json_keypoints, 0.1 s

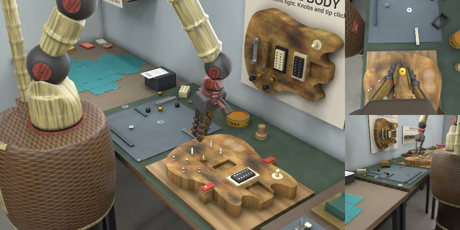R 464 -177 949, -2 30 -95, 98 17 3, 19. Base. Camera -166 -1270 1695, 38 79 -47, 90 -44 -2
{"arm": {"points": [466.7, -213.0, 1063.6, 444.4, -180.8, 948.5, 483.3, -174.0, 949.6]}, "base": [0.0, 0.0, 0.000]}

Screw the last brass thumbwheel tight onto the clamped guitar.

{"arm": {"points": [502.1, -264.3, 1050.8, 488.4, -216.3, 941.2, 508.7, -216.7, 940.4]}, "base": [-0.1, -0.2, 0.000]}
